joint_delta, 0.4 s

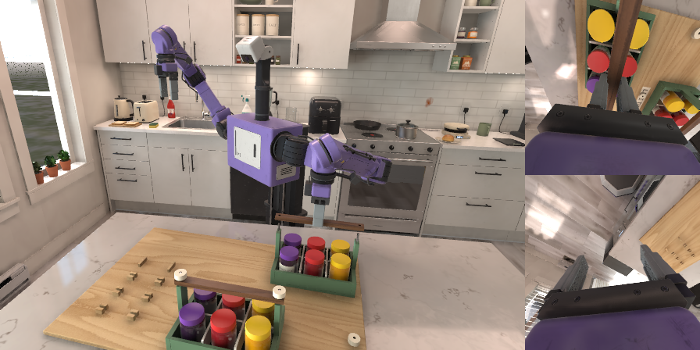R joints 160 33 63 84 24 -148 107, 386 -174 1402, 0 0 -100, 0 100 0, 94. L joints 101 123 102 122 38 146 72, 249 537 1121, 0 0 -100, 76 64 0, 21. Torso joints 808. Base. Camera 867 1063 1564, -57 -74 -36, -79 61 2

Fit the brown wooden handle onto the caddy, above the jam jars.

L520509464508500476515479 B500500500
